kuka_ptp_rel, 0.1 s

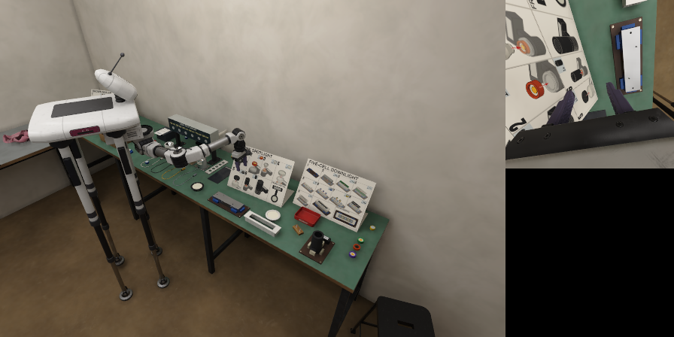R joints 70 97 -82 78 -89 97 -111, 762 -318 212, 4 -7 -100, -87 -50 0, 60. Torso joints 676. Base. Camera 202 -1720 1247, 34 75 -57, 91 -41 0

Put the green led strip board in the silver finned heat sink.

PTP_REL {A1 -1.38, A2 1.28, A3 0.81, A4 -0.43, A5 0.67, A6 0.76, A7 1.12}
